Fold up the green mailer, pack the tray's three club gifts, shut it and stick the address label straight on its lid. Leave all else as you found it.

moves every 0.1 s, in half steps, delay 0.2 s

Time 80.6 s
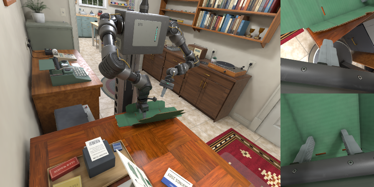C530 R527666450513599505535500406060e476563416 L565650499473582450404482522000e637593575

hold
R498516501
L502502499
Re499504507 Le494488506
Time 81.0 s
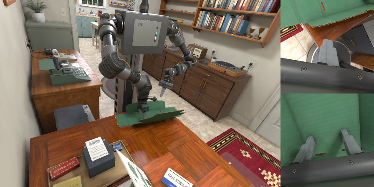C530 R527666450513599505535500406060e476563416 L565651499473582450404482521000e637594576

Re499500512 L501500497e490482507
Re498500513 Le487482509
R498514501e497502511 Le490488507
hold
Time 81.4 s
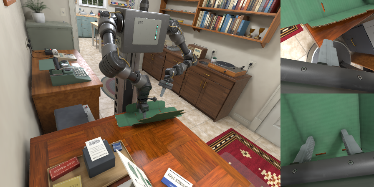C530 R527666450513599505535500406060e476562417 L565651499473582450404482522000e636591577

hold
hold
hold
L504514486
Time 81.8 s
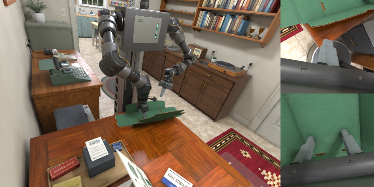C530 R527666450513599505535500406060e476561418 L565651499473582450404482522000e634590578

L509528475
L512534467
L513534468
L513534468
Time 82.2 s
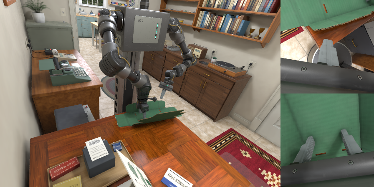C530 R527666450513599505535500406060e476561417 L566656494473582450404482521000e633592575

L513532468502500499500
L516510462504502500500
L518484457508502503500
L513474452511502503500
